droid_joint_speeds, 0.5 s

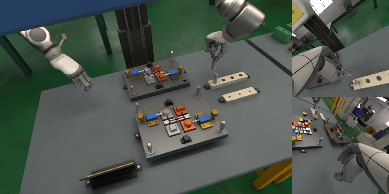R joints 64 89 -114 123 -3 -12 80, 472 -336 155, 0 0 -100, 77 63 0, 40, tips 14 23 134, 26 79 135, 7 79 135, -11 43 71. L joints 79 54 -97 97 124 -78 -120, 520 245 159, 0 0 -100, 98 22 0, 3, tips 16 -36 134, 18 -61 135, 7 -48 68, -11 -46 60. Torso joints 870. Base. Camera 1077 -161 643, -67 9 -74, 26 96 -11

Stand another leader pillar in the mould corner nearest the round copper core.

[-0.01, 0.00, 0.00, 0.00, 0.00, 0.00, 0.00, 0.62, 0.000, 0.000, 0.000, 0.000, 0.000, 0.000, 0.000, 0.000, 0.000, 0.000, 0.000, 0.000, -0.05, -0.36, -0.01, 0.03, -0.07, 0.24, 0.30, 1.00, 0.000, 0.000, 0.000, 0.000, 0.000, 0.000, 0.000, 0.000, 0.000, 0.000, 0.000, 0.000, 0.001, 0.000, 0.000, 0.000]
